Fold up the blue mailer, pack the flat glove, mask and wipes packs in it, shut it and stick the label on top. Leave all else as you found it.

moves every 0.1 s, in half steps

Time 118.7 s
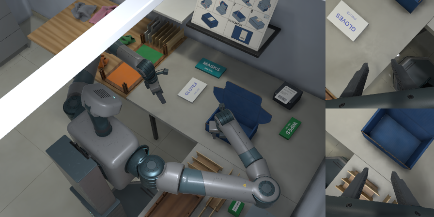C554 R549858463503597523599500486061e574799367 L474858530523597505522500403060e391790577

hold
hold
R496498499 L498498499
R497498497
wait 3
B501500499
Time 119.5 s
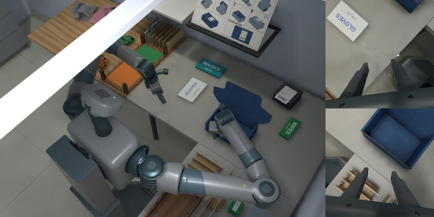C554 R549858462503597523599500486061e574799367 L474858530523597505522500403060e391790577

B507501489
B519503472
B531505455
B538505445
B538505444
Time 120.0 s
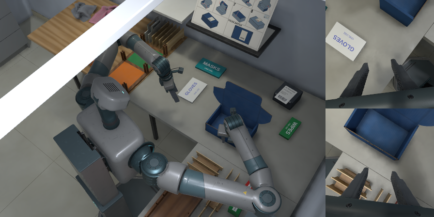C554 R562859455507597522596500473061e573799358 L497859532523597502509500400060e416791588

B533504452
B521503468
hold
hold
R492494499
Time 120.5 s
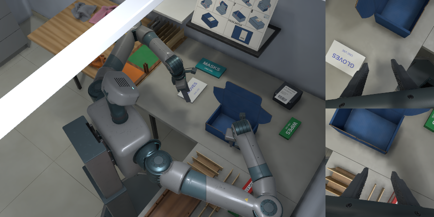C554 R567858448508597522594500466061e572799350 L509858530524597500501500400060e439790595

hold
hold
hold
hold
hold
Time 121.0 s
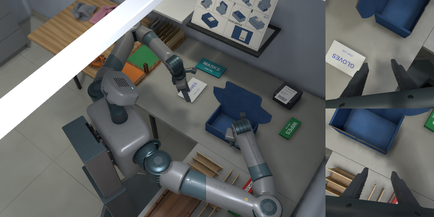C554 R568859449508597522594500466061e572799350 L510858531523597500501500400060e438790595

hold
hold
hold
R523504513500488496494 L501514520499488504508
R548508525500476494500 L504528540498474506517
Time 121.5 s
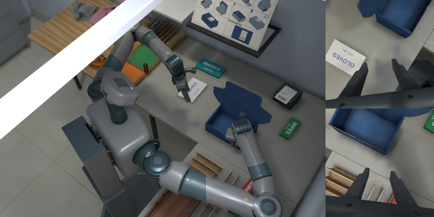C554 R570859450509597522595499469055e572799350 L510859532523597501505500400077e438791595

R569512533499466491495 L506542556494464509500
R574512536499464491500 L508544561494462509508
R574512536500462489495 L508544561494462509500
R573510537500464489500 L506542561497462507509
R572510535500464489495 L507544559497462507500
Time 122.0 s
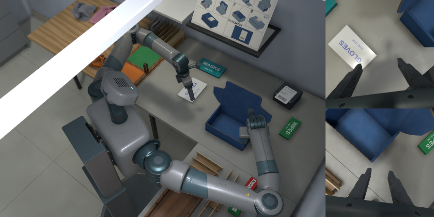C554 R586862457508597524600493496040e575801356 L512869545515599502533497406094e435796596

R568510535502466490500 L507542559496462509508
R547508523501476492500 L507544559496462509500
L507542559496462509509
R506498502 L507542559497462507500
L507542559495462507508e503516499
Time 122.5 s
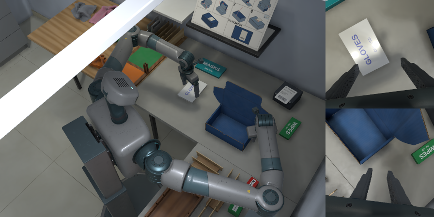C554 R594863461509596525599489509040e576803360 L514879558507600502558498419119e434802596

Re501494503 L507542559495462507500e505516498
L507542559496462509509
L508542557496462509500
L507542552497464507500
L504528538499474504500
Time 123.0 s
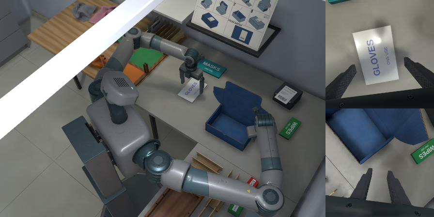C554 R594863461509596525599488509040e576802360 L517889570500600500579500438128e436805595

hold
hold
hold
hold
hold
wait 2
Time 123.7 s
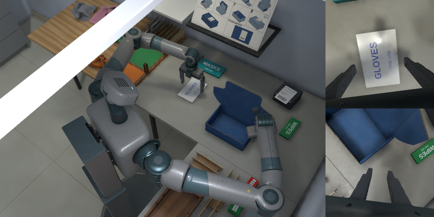C554 R594863461509596525599489509040e576802360 L517889572500600500581500441128e436806595

L501498498
hold
hold
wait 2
L499510502500502500500
L500526504
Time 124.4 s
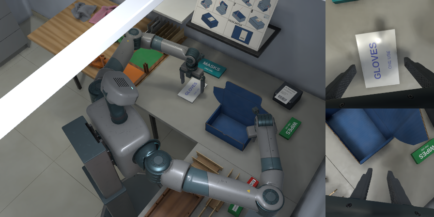C554 R594863461509596526599489509040e576802360 L517890572500600500581500441128e436807595

L499544504
L499552502
L498540499
L498520499
hold
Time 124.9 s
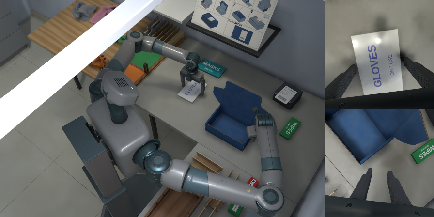C554 R594863461509596525599489509040e576802360 L517898572500600500580500440128e437811594

L498500499500500500494
hold
L498498499500500500494
hold
L498498499500500500494
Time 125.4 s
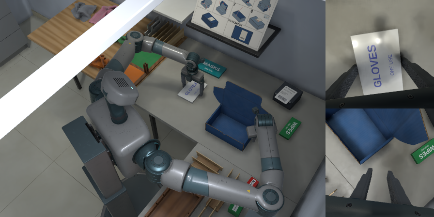C554 R594863461509596525599489509040e576802360 L517899572500600500580500440116e437812594

hold
L498498499500500500494
hold
hold
hold
L497470486500506500494
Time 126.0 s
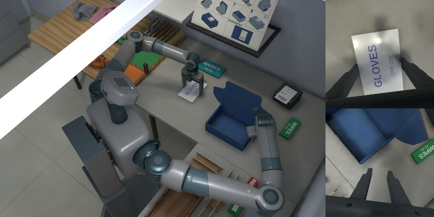C554 R594863461509596525599489509040e576802360 L517898572500600500580500440108e437812594

L495442468500512500500
L497428441501522498500e515462500
L496434417500530500500
L496444400502538501500
L497450393502540501500
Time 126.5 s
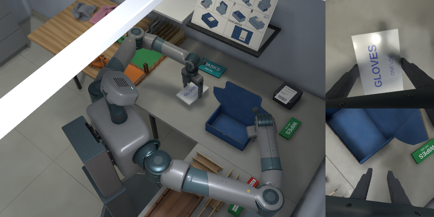C554 R594863461509596525599488509040e576802360 L517885557500600501567501426108e440805594

L499454392502542501500
L501454393500544500500
L503456394500546500500e564478474
L504458396500546500500e565474472
L510462403502544501500
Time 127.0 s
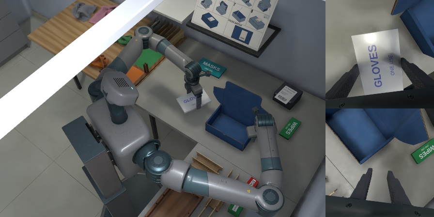C554 R594863461509596525599489509040e576802360 L517876534501600502538502408108e452800589

L516468410502542501500
L523474419502540501500
L530478428500540500500
L538482436500540500500
L547486441500540500500
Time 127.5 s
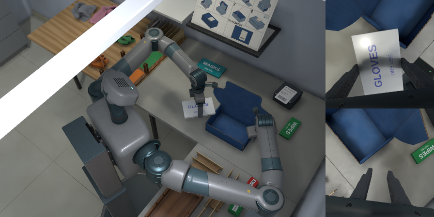C554 R594863461509596525599489509040e576802360 L524871517501600503508503400108e467797581

L555490447502538501500
L564494452503538499500
L571496457503538499500
L576498459501540498500e561498444
L580500461501540498500e560498440
